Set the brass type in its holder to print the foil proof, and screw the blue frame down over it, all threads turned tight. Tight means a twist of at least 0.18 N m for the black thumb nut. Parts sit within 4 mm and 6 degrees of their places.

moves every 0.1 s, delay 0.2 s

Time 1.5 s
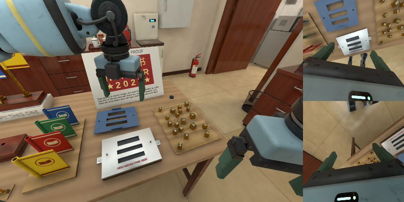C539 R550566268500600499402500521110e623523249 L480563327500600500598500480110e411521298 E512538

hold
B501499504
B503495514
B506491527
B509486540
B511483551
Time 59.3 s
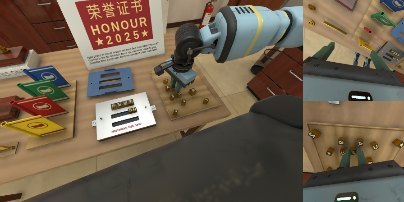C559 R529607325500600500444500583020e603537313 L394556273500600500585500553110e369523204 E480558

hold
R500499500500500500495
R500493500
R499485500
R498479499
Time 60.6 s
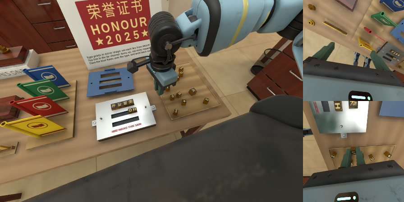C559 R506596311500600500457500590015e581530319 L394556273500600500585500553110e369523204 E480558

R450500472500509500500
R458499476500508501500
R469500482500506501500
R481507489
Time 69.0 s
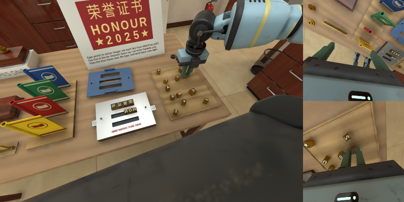C559 R544608345500600500599500517015e610535310 L394556273500600500585500553110e369523204 E480558

hold
R500500500500500500510
R500500500500500500509
hold
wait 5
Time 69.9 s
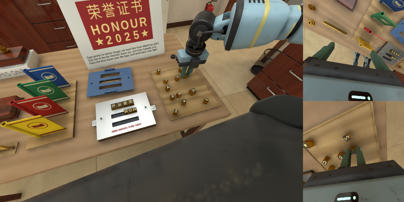C559 R544608345500600500599500517024e610535310 L394556273500600500585500553110e369523204 E480558

R500496500
R500489500
R500485500500498500500
R500487500500493500500
R500491500500483500500
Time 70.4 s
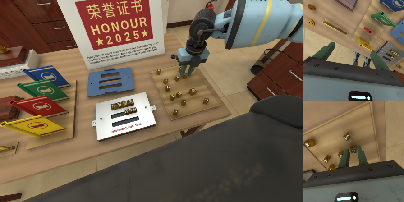C559 R544605345500600500599500517024e610534309 L394556273500600500585500553110e369523204 E480558

R500496500500471499500e499497500
R500498500500462499500e499496500
R500499500500459500500
R500499500500458500500
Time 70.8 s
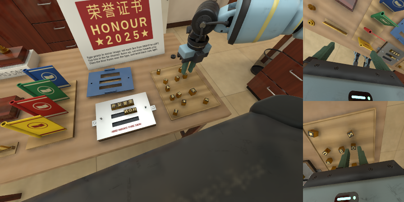C559 R544601345500600500588500548024e610533309 L394556273500600500585500553110e369523204 E480558

R500499499500458499500
R500499499500458499500
R500499500500458500500e499498500
R500499500500458500500
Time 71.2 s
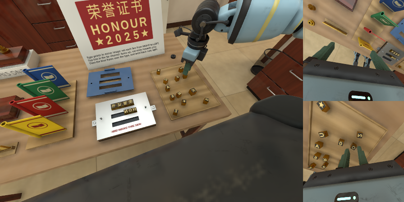C559 R544600345500600500541500591024e610534309 L394556273500600500585500553110e369523204 E480558

R500498500500458500500
R501499500500458499500
R501499500500458499500
R500499499500458499500e500500500
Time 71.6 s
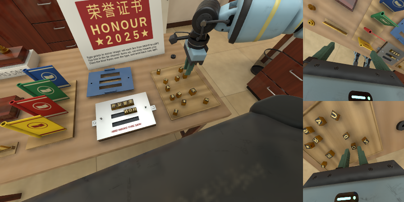C559 R544600345500600501470499596024e611534309 L394556273500600500585500553110e369523204 E480558

R500498500500457500500
R500499500500457500500
R500500500499458499500e499499500
R500499500499458499500
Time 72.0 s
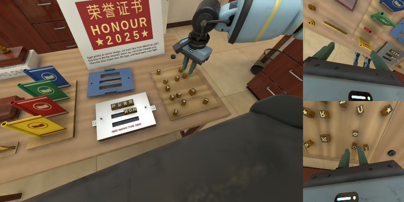C559 R544600345500600501418499558024e611535309 L394557273500600500585500553110e369523204 E480558

R500498500500458500500
R500500500500463500500
R500503500500472500500
R500505500500482500500
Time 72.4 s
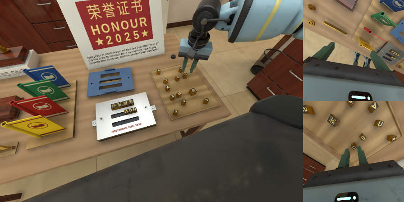C559 R544599345500600500400500506024e611535309 L394556273500600500585500553110e369523204 E480558

R500505500500491500500
R500504500e499499501
R500503500e499498501
R500502500e499499501
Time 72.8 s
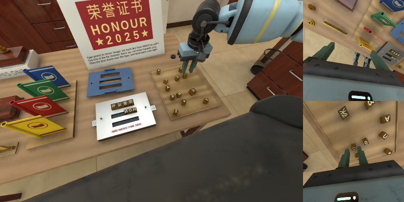C559 R544601345500600500402500483024e611536309 L394556273500600500585500553110e369523204 E480558

hold
hold
hold
hold
hold
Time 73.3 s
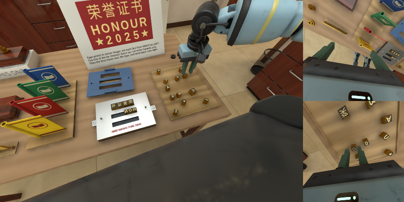C559 R544602345500600500401500483024e611535309 L394556273500600500585500553110e369523204 E480558

R500506499
R500511499
R500512499
R499511500
R499508500
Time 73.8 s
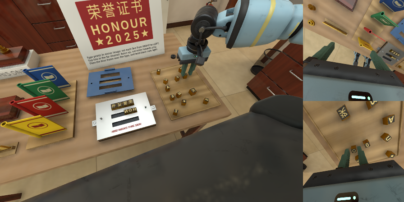C559 R544605345500600500401500483024e611537309 L394556273500600500585500553110e369523204 E480558

R500503500500500500488
hold
hold
R500500500
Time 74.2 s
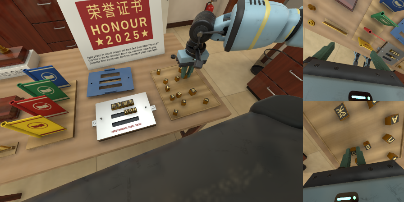C559 R544607345500600500401500483016e610538309 L394556273500600500585500553110e369523204 E480558

R500499500
R500492500500500500495
R500484500
R498479499
R495478496500503500500
